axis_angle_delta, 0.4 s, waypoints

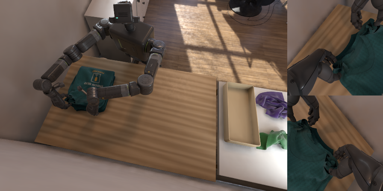R 660 -169 102, -40 -13 -91, 69 61 -39, 41, tips 15 19 124, 21 75 125, 4 75 125, -12 75 122, -28 77 110. L 598 27 100, -41 -13 -90, -91 10 40, 41, tips 15 -19 124, 21 -75 125, 4 -75 126, -12 -75 122, -27 -77 109. Base. Camera 730 499 1070, -34 -21 -92, -49 87 -1

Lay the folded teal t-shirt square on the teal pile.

right position: 5.6 1.7 0.5; rotation: 0.31 -0.95 0.01 20.2; thumb: 0.0 0.0 0.0; middle: 0.0 0.0 0.0; ring: 0.0 0.1 0.0; little: 0.0 0.1 0.0
left position: 5.6 1.8 0.6; rotation: 0.30 -0.95 0.00 20.4; thumb: 0.0 0.0 0.0; index: 0.0 0.0 0.0; middle: 0.0 0.0 0.0; ring: 0.0 0.0 0.0; little: 0.0 0.0 0.0
base: 0.0 0.0 0.0
